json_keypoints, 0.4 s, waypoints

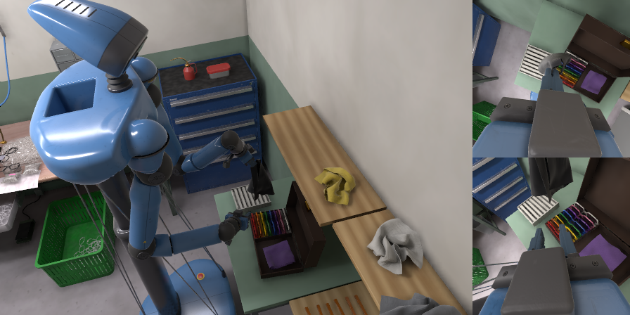R 368 -45 221, 48 70 -52, 82 -57 0, 32. L 459 104 379, 43 21 -88, 22 -97 -13, 2. Base. Camera 201 -1064 1463, 12 75 -66, 97 -24 -9
{"right": {"points": [310.3, -128.9, 283.4, 346.9, -29.7, 220.9, 389.9, -59.5, 220.7]}, "left": {"points": [407.9, 79.3, 484.8, 461.4, 93.7, 377.8, 456.6, 115.1, 380.5]}, "base": [0.0, 0.0, 0.000]}

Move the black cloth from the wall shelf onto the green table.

{"right": {"points": [307.8, -119.1, 281.2, 347.9, -20.8, 219.4, 389.9, -52.0, 219.4]}, "left": {"points": [412.6, 79.7, 485.3, 468.1, 100.8, 380.4, 459.4, 119.7, 381.7]}, "base": [0.0, 0.2, 0.000]}
